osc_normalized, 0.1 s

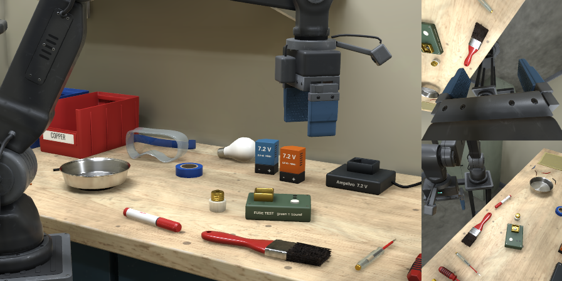R 440 -133 236, 0 0 -100, 0 -100 0, 94. Camera 92 -1075 440, 21 95 -23, 98 -21 0

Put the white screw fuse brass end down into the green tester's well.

[-0.013, 0.047, -0.019, 0.003, -0.019, 0.041, -0.89]
